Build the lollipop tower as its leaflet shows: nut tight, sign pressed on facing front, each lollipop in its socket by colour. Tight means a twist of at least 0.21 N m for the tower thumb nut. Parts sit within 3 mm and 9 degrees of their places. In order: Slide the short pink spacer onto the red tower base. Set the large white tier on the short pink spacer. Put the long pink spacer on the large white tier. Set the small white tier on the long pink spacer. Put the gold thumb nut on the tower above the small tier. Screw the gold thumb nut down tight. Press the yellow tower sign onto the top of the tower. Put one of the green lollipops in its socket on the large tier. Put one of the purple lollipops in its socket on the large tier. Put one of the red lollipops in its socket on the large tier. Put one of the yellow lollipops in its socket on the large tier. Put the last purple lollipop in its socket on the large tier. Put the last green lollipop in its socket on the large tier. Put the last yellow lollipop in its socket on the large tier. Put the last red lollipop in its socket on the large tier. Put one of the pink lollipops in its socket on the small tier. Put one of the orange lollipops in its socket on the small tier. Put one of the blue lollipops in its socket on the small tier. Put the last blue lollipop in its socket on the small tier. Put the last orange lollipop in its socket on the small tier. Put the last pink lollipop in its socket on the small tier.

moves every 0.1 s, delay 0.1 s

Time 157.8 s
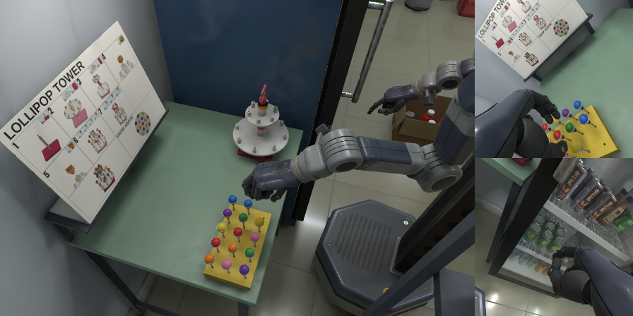C551 R636715468500600500413500549000t533578595i529610622m506540564r490537559l478538555e724626434 L515674357484598491596514477034t515478625i524429625m506428626r490460566l479461560e615661366

L498505490500502505500
L496510479499505510500
L495516468499506513500
L495521460500506515500
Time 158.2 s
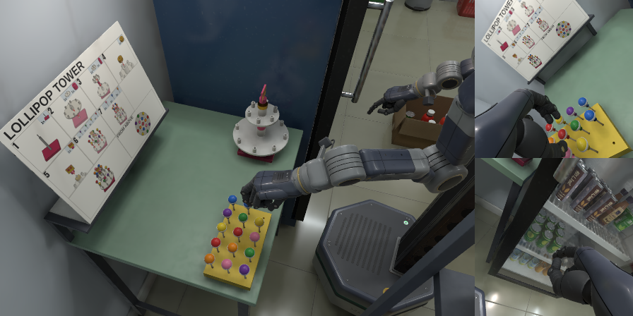C551 R636715468500600500413500549000t533578595i529610622m506540564r490537559l478538555e724626434 L513678349471595492592525471034t515478625i524429625m506428626r490460566l479461560e619661366

L496525456501506516500
L497525457501506516500
L498521466500505514500
L499516477500503511500
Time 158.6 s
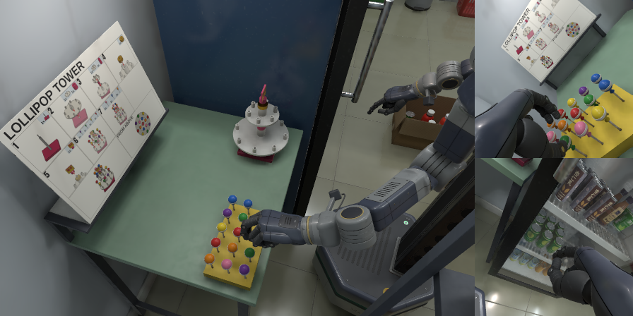C551 R636715468500600500413500549000t533578595i529610622m506540564r490537559l478538555e724626434 L511690330448586497580547464034t515478625i524429625m506428626r490460566l479461560e616661367

L499508489500502506500
L500502498500501502500
hold
hold
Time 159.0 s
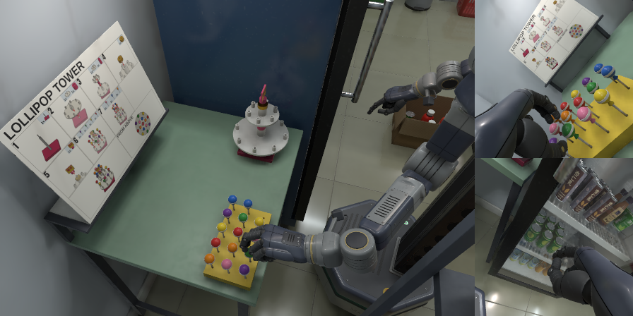C551 R636715468500600500413500549000t533578595i529610622m506540564r490537559l478538555e724626434 L510691328445584498578550463034t515478625i524429625m506428626r490460566l479461560e614661368

hold
hold
L495509502t500491500i500508500m500509500
L490517504t500497499i500501500m500502499
L491514504t500492498i499503499m500504498r500500499l500500499
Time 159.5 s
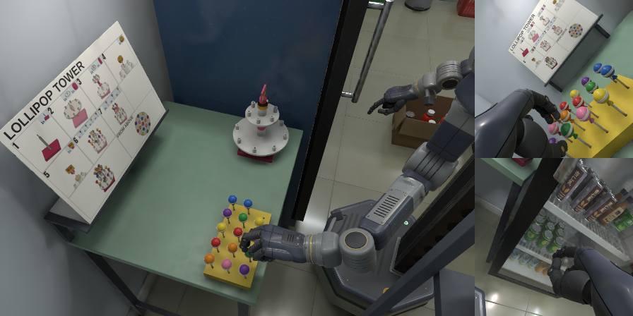C551 R636715468500600500413500549000t533578595i529610622m506540564r490537559l478538555e724626434 L509694329445584498578550463026t515474625i524433625m506433626r490460566l479461560e612661368

L496507502t500496500i500505500m500505500r500500501l501500500
L499502501t500498501i500504501m500504501r500500501
Lt500505501i500498501m500504501
Lt500497499i500501499m500500499r500500499
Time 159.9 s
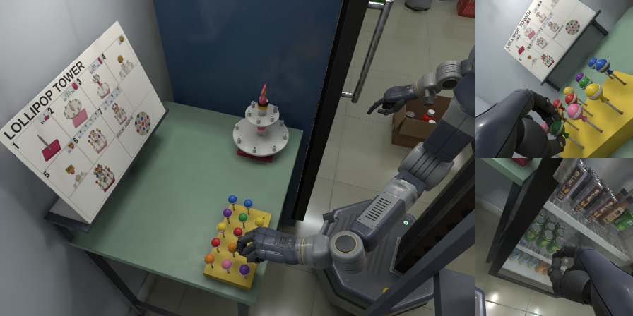C551 R636715468500600500413500549000t533578595i529610622m506540564r490537559l478538555e724626434 L507697330445584498578550463021t515471625i524435626m506437626r490460566l479461560e611661368

Lt501491497i499505498m500503498r500500497l500500498
Lt501487497i499508498m500505498l500500497
L501499500t500493499i499505499m500503499r500500497
L501495500t500492499i499506499m500503499r500500497l501500497
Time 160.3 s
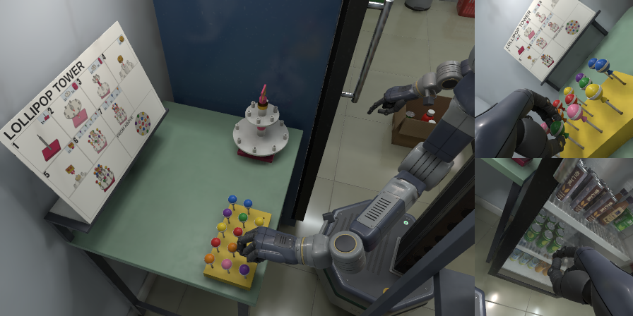C551 R636715468500600500413500549000t533578595i529610622m506540564r490537559l478538555e724626434 L507697330445584498578550463018t515470624i524436625m506438624r490460564l479461557e611661368

L501491501t501490498m500503499r500500497
L501484501t501489497i499506498m500504499r500500497l500499498
L500476501500501500500r500500497l500500498
L499467505500505500500l500500498
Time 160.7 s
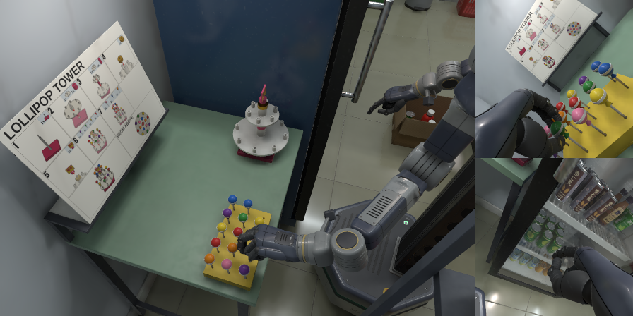C551 R636715468500600500413500549000t533578595i529610622m506540564r490537559l478538555e724626434 L507692330445584498578550462018t515470624i524436625m506438625r490460560l479460554e612661368

L497459511500510500500r500499498l500499498
L494460525500517500500
L492465540501523501500t501488497i499507499m499505498r500499498l500499499
L490475550501525501500t502487496i499508498r499499499l500499499
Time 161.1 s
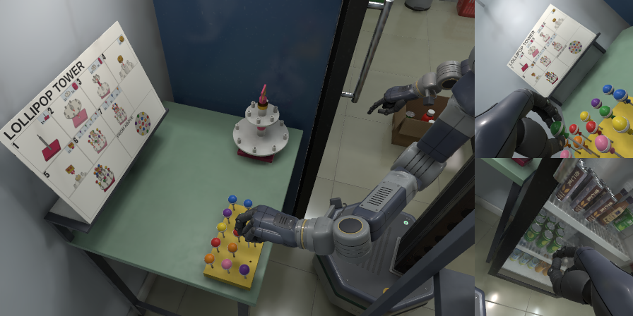C551 R636715468500600500413500549000t533578595i529610622m506540564r490537559l478538555e724626434 L505675339446583509569550448017t515470624i524436625m506438625r491459558l479460552e602660367

L490484555500525500500t502485495i499509497m500506497r499499499
L491492558501525500500t501488497i499508498m500505498r499499499l500499499
L492496559501524501500t501490497i499507498m500504498r500499499
L494499559501522501500i499506499m500503499r500498499
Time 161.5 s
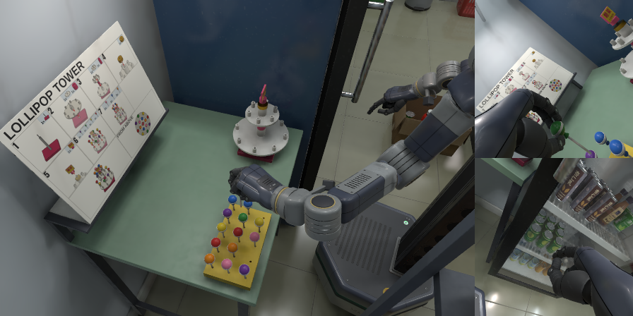C551 R636715468500600500413500549000t533578595i529610622m506540564r490537559l478538555e724626434 L500669364452583529544551426017t515470624i524436625m506439624r490458556l478458551e594658368

L495500559501521500500
L496502559501520500500
L497504559501519501500
L498505559501518501500t501488497i499507498m500505498
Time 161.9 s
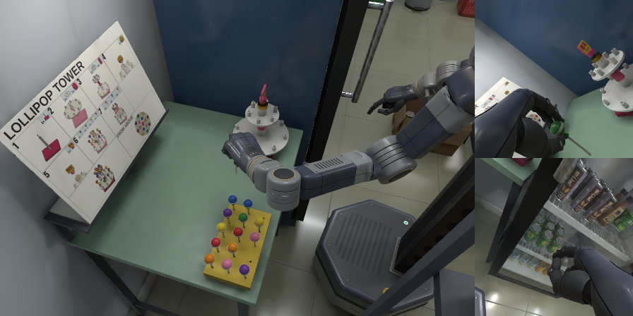C551 R636715468500600500413500549000t533578595i529610622m506540564r490537559l478538555e724626434 L498670391464583543518552417017t515470624i524436626m506438625r490457556l478458551e587656370

L498505559501518500500t502487496i499508497
L500506559501517500500t502485496i499509497m500506498
L501506559501517501500
L503507558501517501500
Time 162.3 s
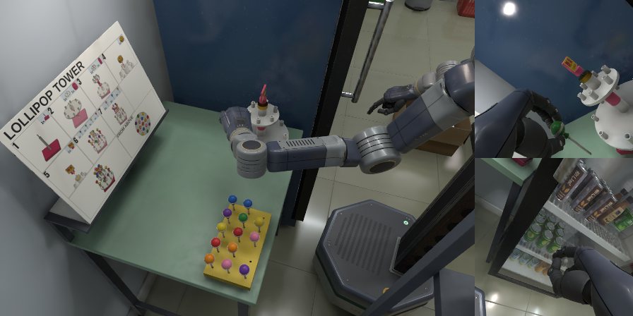C551 R636715468500600500413500549000t533578595i529610622m506540564r490537559l478538555e724626434 L498673418477582553495553415017t515469624i524436625m507439625r490457556l478458551e578651376

L503507555500515500500
L504508543500513500500
L504507529501511500500
L502503514
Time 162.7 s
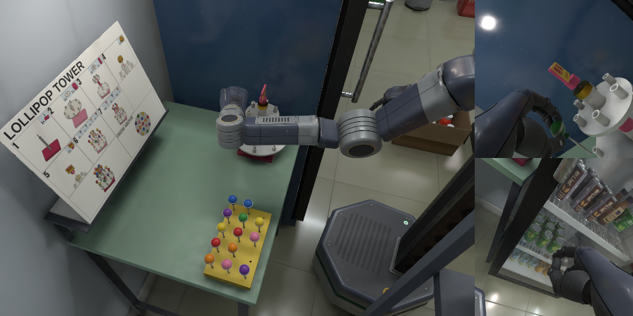C551 R636715468500600500413500549000t533578595i529610622m506540564r490537559l478538555e724626434 L499677440490582557476553419017t515469624i525436625m507439625r490457556l478458551e568643381

L501500503500501501500
Lt502488496i498507498m499505498
Lt502490497i498506498m499504498
hold
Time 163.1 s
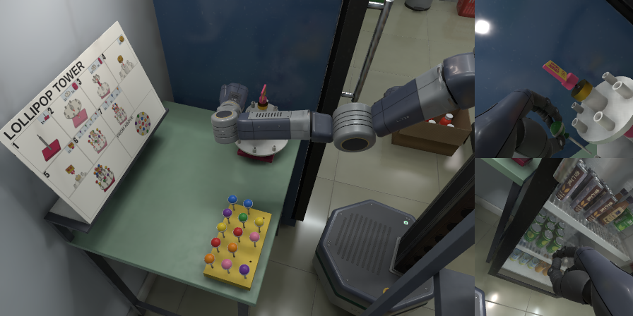C551 R636715468500600500413500549000t533578595i529610622m506540564r490537559l478538555e724626434 L499677442491581557473553420017t515470624i524436625m506439625r490457556l478458551e567642381

L500502499
L500504499m500503499
L500504499
L501504499
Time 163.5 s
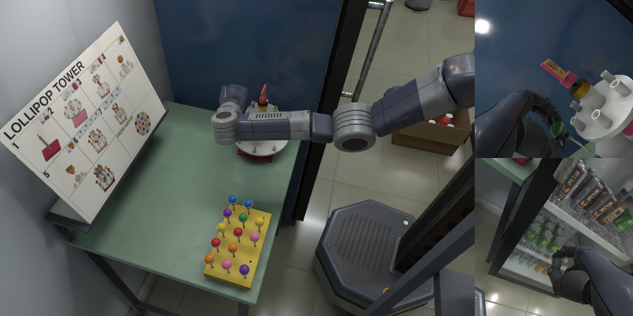C551 R636715468500600500413500549000t533578595i529610622m506540564r490537559l478538555e724626434 L499679442491581557473553420017t516470624i524436625m506439624r490457556l478458551e567642381

L501504500
L500504502
L499503503
L500503502
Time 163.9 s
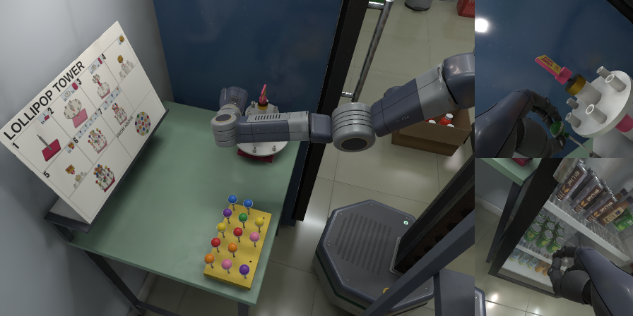C551 R636715468500600500413500549000t533578595i529610622m506540564r490537559l478538555e724626434 L499681443491581557473554420017t516470624i524436625m506439625r490457556l478458551e566641381

L501504499t500490498
L502505498
L502505499
L501505499
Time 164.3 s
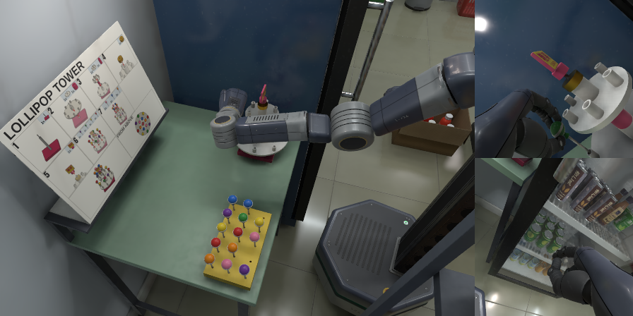C551 R636715468500600500413500549000t533578595i529610622m506540564r490537559l478538555e724626434 L499683443491581557473553420017t515470624i524436625m506439625r490457556l478458551e566641381

L501505499
L501504500
L501502500
hold
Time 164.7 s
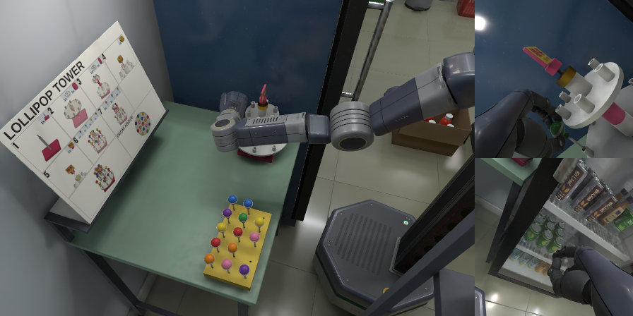C551 R636715468500600500413500549000t533578595i529610622m506540564r490537559l478538555e724626434 L499685443491581557473553420017t515470625i524436625m506439625r490457556l478458551e565640381

hold
Lt501492498i500504499m500502499
Lt500498500i500501500m500501500
Lt500501500i500499500m500499500
Lt500502500i500498500m500498500
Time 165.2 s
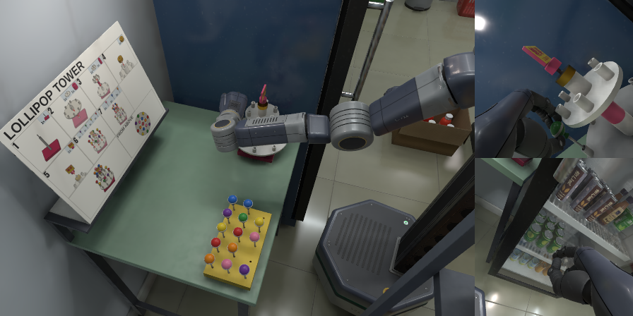C551 R636715468500600500413500549000t533578595i529610622m506540564r490537559l478538555e724626434 L499685443491581557473553420020t515471625i524435625m506438625r490457556l478458551e565640381

Lt500503500i500497500m500497500
Lt500505500i500496500m500495500
Lt500506500i500495500m500493500r500501502l500501501
Lr500502506l501502505
Lr500501504l500502504
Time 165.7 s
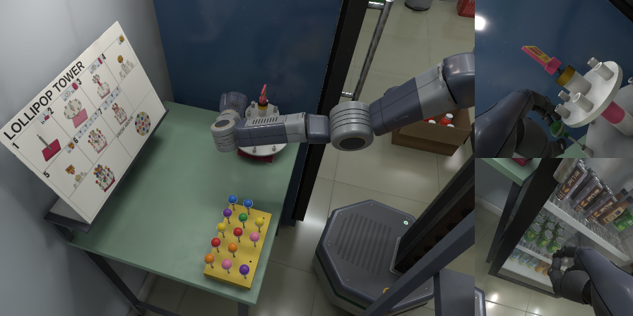C551 R636715468500600500413500549000t533578595i529610622m506540564r490537559l478538555e724626434 L499685443491581557473553420033t514477625i524429625m506430625r490458558l478459553e565640381

Lm500498500r500501506l501501506
Lr500501505
L501498499l501500504
L501497499
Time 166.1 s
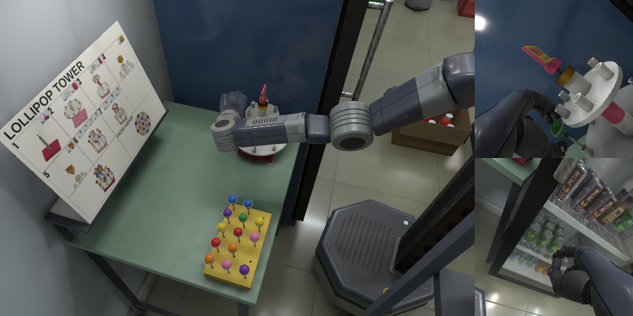C551 R636715468500600500413500549000t533578595i529610622m506540564r490537559l478538555e724626434 L499685443491581557473553420034t514478625i524429625m506428625r490459564l479461558e565641381

L500495498r500500501
L500492496
L499488492
L499486490500497500500
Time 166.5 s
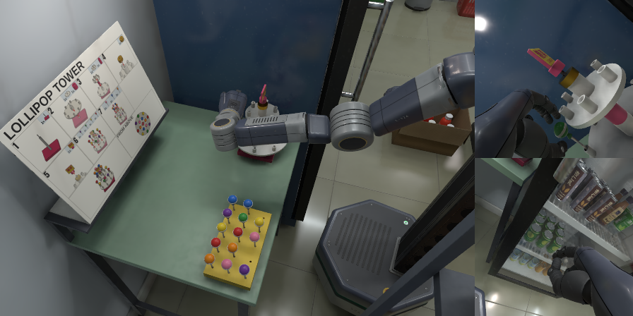C551 R636715468500600500413500549000t533578595i529610622m506540564r490537559l478538555e724626434 L498683441491581557473553420035t514478625i524429625m506428625r490460566l479461560e566641380

L499488486499489500500
L501491481497481500500
L502492472496475500500
L501493464496471500500
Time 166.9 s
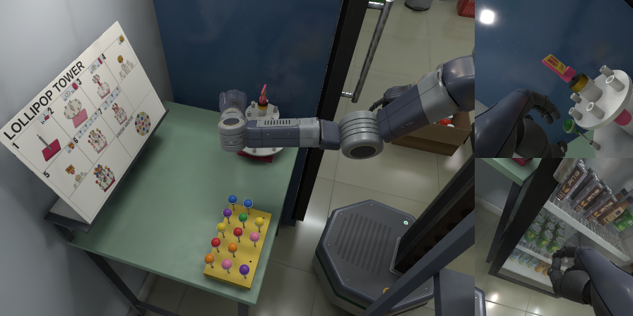C551 R636715468500600500413500549000t533578595i529610622m506540564r490537559l478538555e724626434 L497678434479583551491551414035t514478625i524429625m506428625r490460566l479461560e580651378

L500495460496469500500
L500496459496469500500
L499498459496469499500
L499500459496469498500
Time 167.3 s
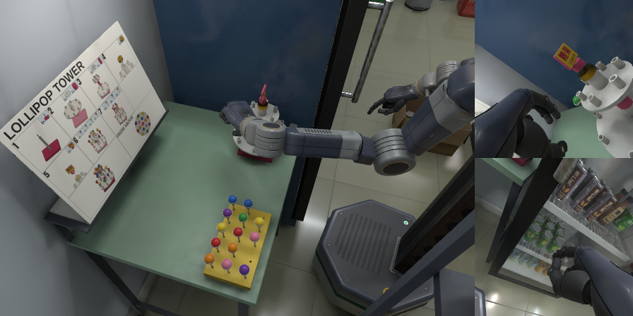C551 R636715468500600500413500549000t533578595i529610622m506540564r490537559l478538555e724626434 L496677413459587528537544418035t514478625i524429625m506428625r490460566l479461560e599659373

L499501458497469498500
L499503458497469498500
L498505459497469497500
L498506459497469497500
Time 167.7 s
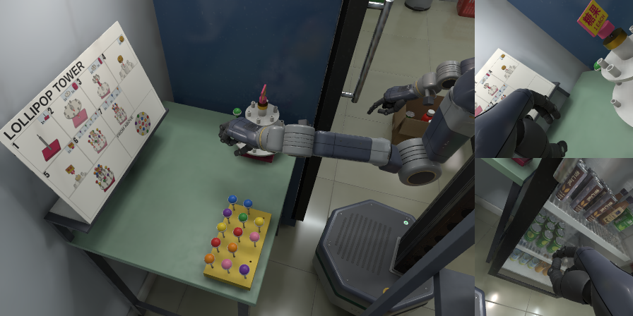C551 R636715468500600500413500549000t533578595i529610622m506540564r490537559l478538555e724626434 L496678395455589506569539439035t514478625i524429625m506428625r490460566l479461560e610661369

L498507459497468496500
L497509459498468496500
L497511461498469496500
L497513462499469496500
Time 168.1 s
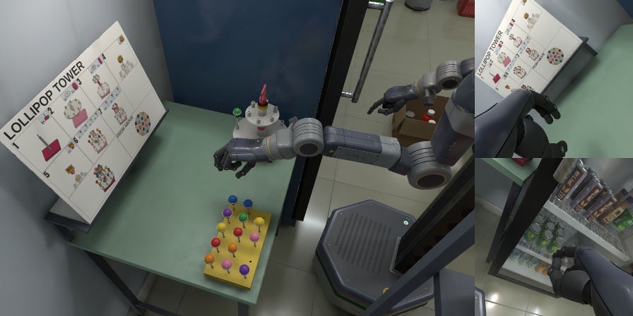C551 R636715468500600500413500549000t533578595i529610622m506540564r490537559l478538555e724626434 L495681376462591483592534478035t514478625i524429625m506428625r490460566l479461560e612661369

L497515463500468495500e486498516
L498516468500469495500e482496520
L499515478500475496500
L499512486500482497500
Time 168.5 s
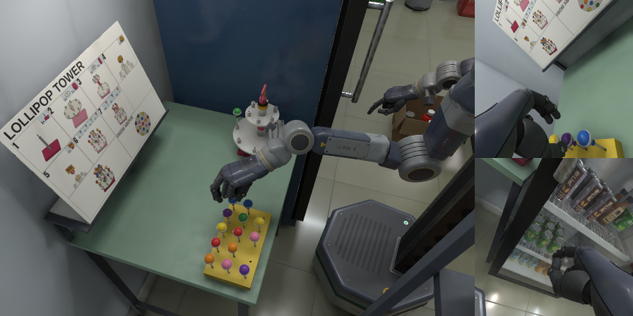C551 R636715468500600500413500549000t533578595i529610622m506540564r490537559l478538555e724626434 L494687361479593470594528521035t514478625i524429625m506428625r490460566l479461560e606660375

L500506494500491498500
L501501498500497499500
hold
L501500500
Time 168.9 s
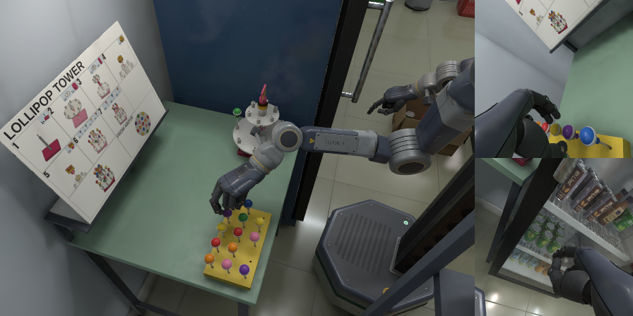C551 R636715468500600500413500549000t533578595i529610622m506540564r490537559l478538555e724626434 L494690358485593468591526532035t514478625i524429625m506428625r490460566l479461560e603659377

L501503500t501494500i500505500m500504500
L499512500i500511500m500511500
L497519499t500494500i500505500
L498516498499500500500t500495500i500506500m500505500
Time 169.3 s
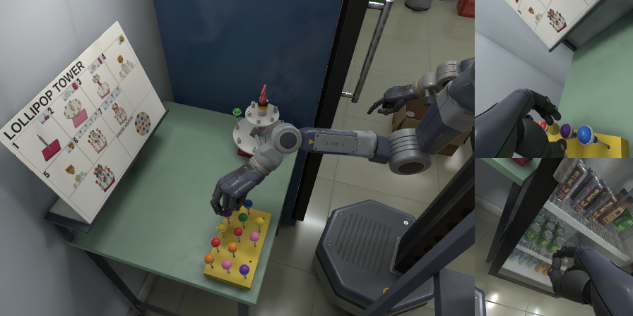C551 R636715468500600500413500549000t533578595i529610622m506540564r490537559l478538555e724626434 L493694358485593468591525532022t515473625i524436626m506435625r490460566l479461560e603659377

L499508499t500495500m500502500
Lt500497499i499503499m500502499
Lt501492497i499504498m500505498r500500498l500500498
L501500500t501490496i499504498m500506497r500500497
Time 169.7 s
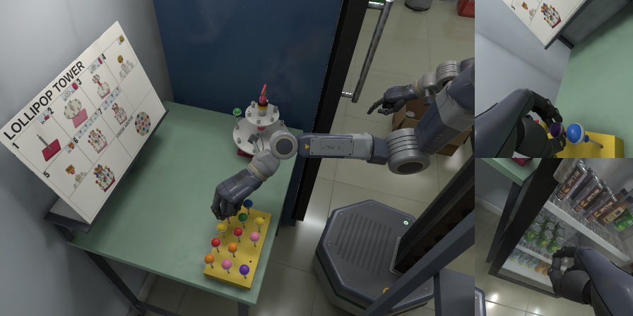C551 R636715468500600500413500549000t533578595i529610622m506540564r490537559l478538555e724626434 L493697358485593467591526532018t515471624i524438625m506438625r490460565l479460559e603659377

Lm500505498r500500497l501500497
Lt501490497i499505499m500506498r500500497
L501498500r500500497l501500498
L501495500t500490498r500500497l500500498
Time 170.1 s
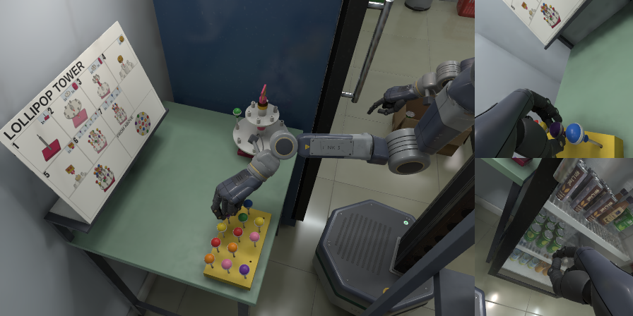C551 R636715468500600500413500549000t533578595i529610622m506540564r490537559l478538555e724626434 L493697358485593467591526532017t516470624i524438625m506439625r490460562l479460556e603659377

L501490500
L501483500r500499497l500500498
L500476501500502500500
L495468507500508500500m500505498r500499497l500499498
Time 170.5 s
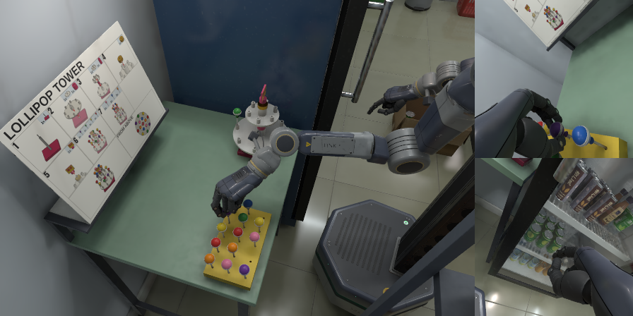C551 R636715468500600500413500549000t533578595i529610622m506540564r490537559l478538555e724626434 L493692358485593467591526532017t515470624i524438625m506439625r490459559l479460554e602659378

L491463514500515500500
L489462525501521500500
L489464533501526501500r499499499l500499499
L493469540500528501500
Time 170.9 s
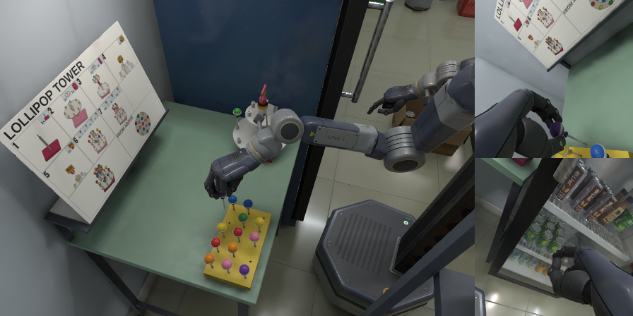C551 R636715468500600500413500549000t533578595i529610622m506540564r490537559l478538555e724626434 L488676367477593473596526507017t515470624i524438625m506439625r490459557l479459552e599658379

L498477544500529501500t500488497m500506498r500498499l500499499
L502485547501529500500t501486496i499506498
L506490548501529500500t501485496i499507498m500507497
L511497548501529501500m500508497
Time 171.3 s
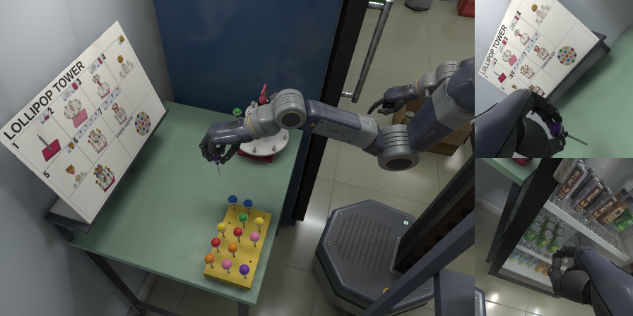C551 R636715468500600500413500549000t533578595i529610622m506540564r490537559l478538555e724626434 L487667387467593485590526465016t515470624i524438625m506439625r490457556l478458551e596657379

L514503548501529501500
L517508548501530500500
L520512548501530499500
L521516545501529499500
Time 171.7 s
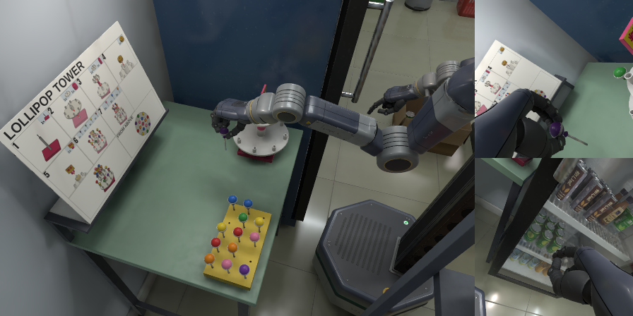C551 R636715468500600500413500549000t533578595i529610622m506540564r490537559l478538555e724626434 L494669413464593504561527426016t515470624i524439625m507439625r490457556l478458551e596658378

L521519540501527500500
L517518529501521500500
L511514517501515499500
L505507507501508499500
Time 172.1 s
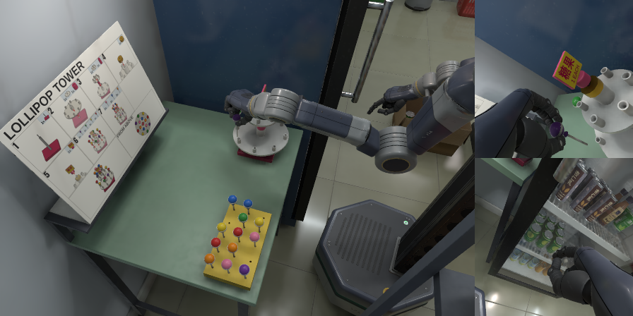C551 R636715468500600500413500549000t533578595i529610622m506540564r490537559l478538555e724626434 L500676426467593516536528411016t515470624i524439625m507439625r490457556l478458551e595657377

Lt501490498i499505499m499506498
L502500499
Lt501490497
L501500499i499504498
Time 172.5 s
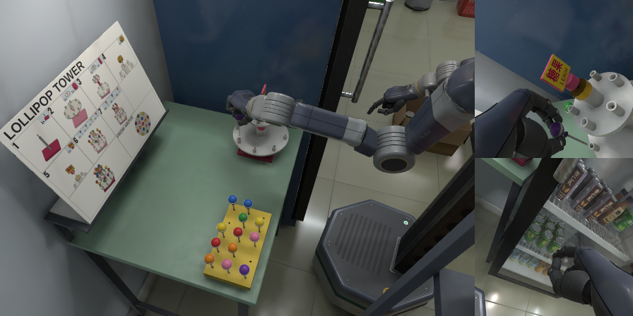C551 R636715468500600500413500549000t533578595i529610622m506540564r490537559l478538555e724626434 L501677427468593518532528410016t515470625i524439626m506439625r490457556l478458551e595657377

L501502500t500491498m500505498
L501505501t500491498
L502506501t500490497
L502505500
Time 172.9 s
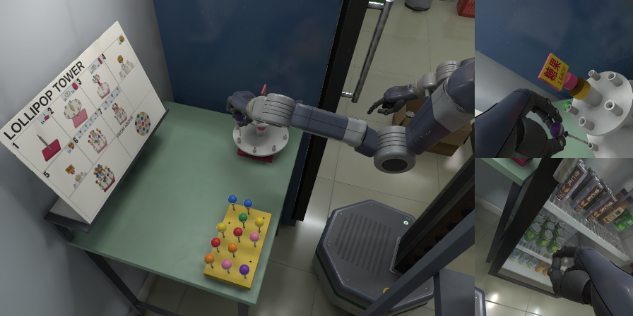C551 R636715468500600500413500549000t533578595i529610622m506540564r490537559l478538555e724626434 L501679428468593518532528410017t515471625i524438625m506439625r490457556l478458551e595658377

L501505500
L499504500
L498504500
L499504500
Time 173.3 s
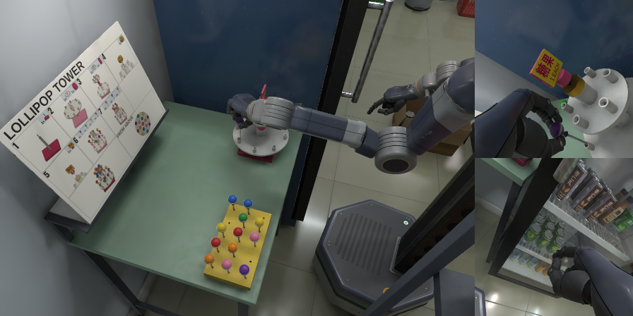C551 R636715468500600500413500549000t533578595i529610622m506540564r490537559l478538555e724626434 L501681428468593518532528410016t515470624i524438625m506439625r490457556l478458551e595658377

L501504500
L502504499
L502505499
L502505499e503501503
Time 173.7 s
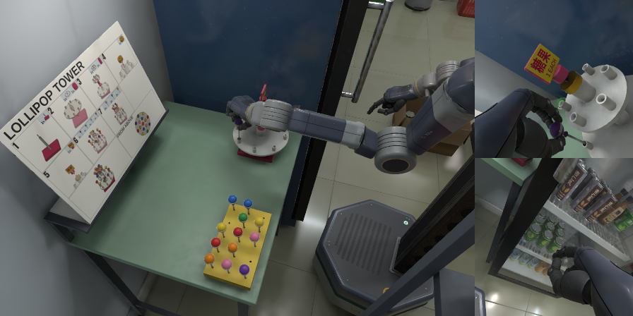C551 R636715468500600500413500549000t533578595i529610622m506540564r490537559l478538555e724626434 L501683428468593518532528410016t515470624i524438625m506439625r490457556l478458551e596658377

L502505499
L501504500
hold
hold
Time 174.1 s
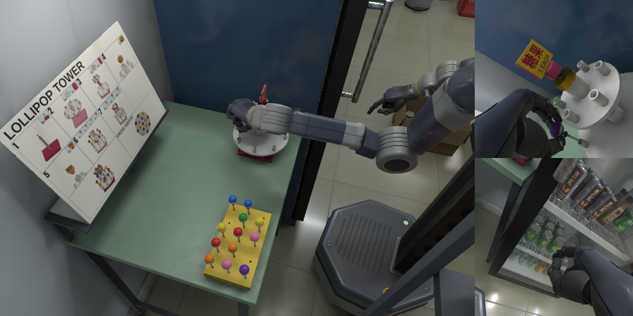C551 R636715468500600500413500549000t533578595i529610622m506540564r490537559l478538555e724626434 L501685428468593518532528410016t515470624i524438625m506439625r490457556l478458551e596658378

Lm500506497
hold
Lt500495499i499502500m500503499
Lt500499500i500499500m500500501
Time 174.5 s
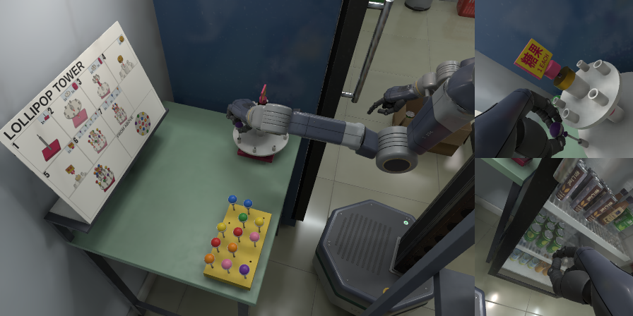C551 R636715468500600500413500549000t533578595i529610622m506540564r490537559l478538555e724626434 L501685428468593518532528410017t515470624i524438625m506439625r490457556l478458551e596658378

Lt500501500i500499500m500498500
L501499499t500503500i500497500m500497500
Lt500504500i500496500m500496500
Lt500506500i500493500m500491500r500501502l500501501
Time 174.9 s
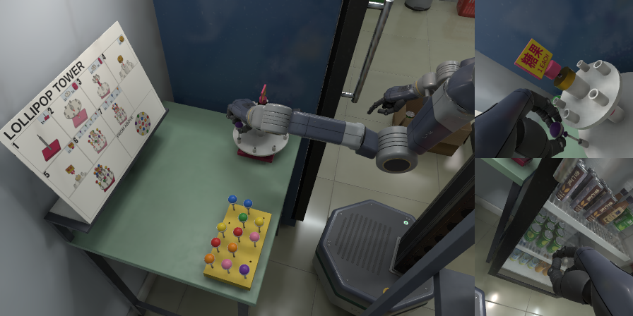C551 R636715468500600500413500549000t533578595i529610622m506540564r490537559l478538555e724626434 L501685428468593518532528410022t515473624i524436625m506437625r490457556l478458551e596658378

Lt500504500m500493500r500504504l500500503
Lr500501505l500501503
Lr500501503l501502506
Lr499499504
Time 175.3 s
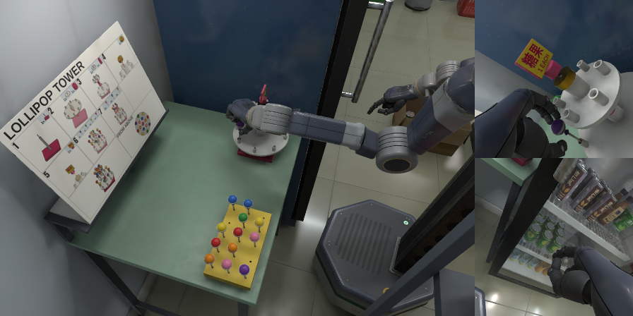C551 R636715468500600500413500549000t533578595i529610622m506540564r490537559l478538555e724626434 L501685428468593518532528410033t515477624i524429625m506429626r490459560l478459554e596658378

Ll500500503
L501498500r500499503l500500502
L501496499r500500502
L502493498
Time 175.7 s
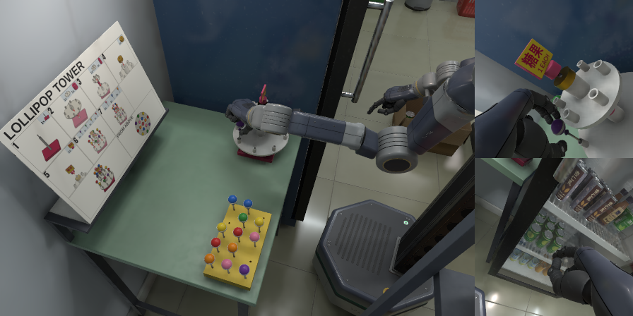C551 R636715468500600500413500549000t533578595i529610622m506540564r490537559l478538555e724626434 L501685428468593518532528410033t515478624i524429625m506429626r490458564l478460559e596658378

L502489496r500501501
L502485495500499500500r500501501
L501485489500494500500
L499489479500487500500
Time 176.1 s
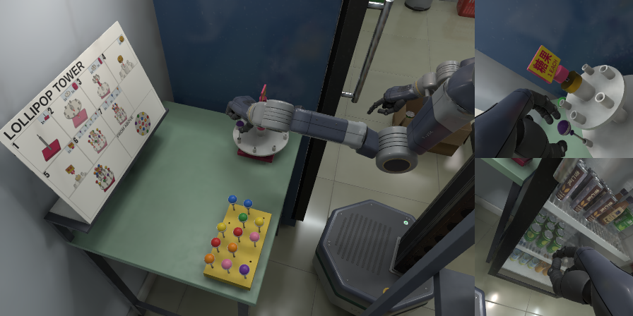C551 R636715468500600500413500549000t533578595i529610622m506540564r490537559l478538555e724626434 L501680426468593517534528410033t515478624i524429625m506429626r490460565l478461559e597658377

L496494465500481500500
L494498452499476500500
L492501444499473500500
L491502443499472500500
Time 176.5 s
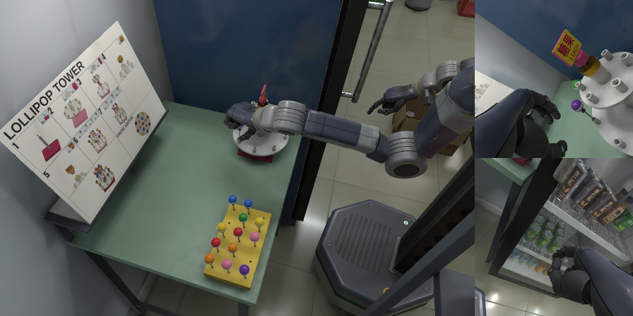C551 R636715468500600500413500549000t533578595i529610622m506540564r490537559l478538555e724626434 L499678408464593506560528425033t515478624i524429625m506429626r490460566l478461559e604660373

L491504443499473500500
L491505443499474500500
L491506443499473500500
L490507443499473500500
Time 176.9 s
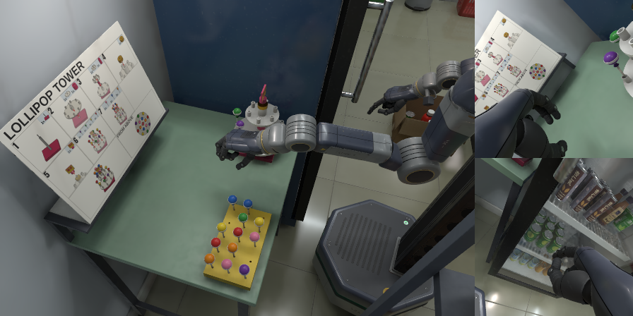C551 R636715468500600500413500549000t533578595i529610622m506540564r490537559l478538555e724626434 L494680379466593488588527461033t515478624i524429625m506429626r490460566l478461559e607661371

L490508443499473500500
L490509444499473500500
L490511444499472500500
L490513445499471500500
